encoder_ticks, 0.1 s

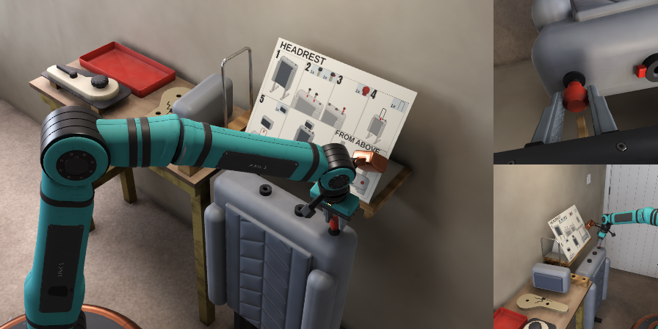R joints 18 10 102 10 57 -41, 756 -187 839, 23 8 -97, -32 95 0, 29. Camera 26 -893 1864, 42 64 -65, 84 -54 1
2249,2158,3207,2162,2696,1584,29

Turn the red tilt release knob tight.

2223,2147,3221,2069,2661,1956,23
